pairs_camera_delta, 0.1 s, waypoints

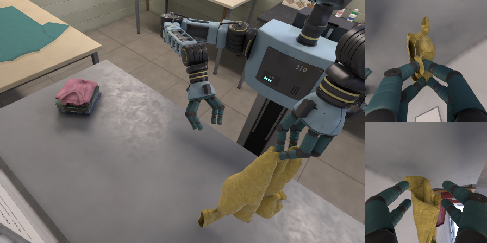R 79 5 734, 19 97 13, 90 -23 38, 55, tips 19 -36 131, 19 35 131, -19 36 131, -19 -35 131. L 223 63 471, -27 76 59, 19 64 -74, 0, tips 19 -1 128, 19 -10 133, -19 -4 131, -19 9 130. Base. Camera 787, 9 -67 -74

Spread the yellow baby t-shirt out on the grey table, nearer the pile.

R: position x=+6 y=+3 z=-6 rotation rx=-3.6 ry=+2.7 rz=-0.2 grip=+1 thumb thumb_x=+0 thumb_y=+0 thumb_z=+0 index index_x=+0 index_y=+0 index_z=+0 ring ring_x=+0 ring_y=+0 ring_z=+0 | L: position x=-5 y=+6 z=+0 rotation rx=+3.5 ry=-7.0 rz=-6.8 thumb thumb_x=-1 thumb_y=-34 thumb_z=-31 index index_x=+0 index_y=+52 index_z=-61 middle middle_x=+0 middle_y=+47 middle_z=-58 ring ring_x=+0 ring_y=-48 ring_z=-54 | base forward=+0 left=+0 turn_left=+0.0
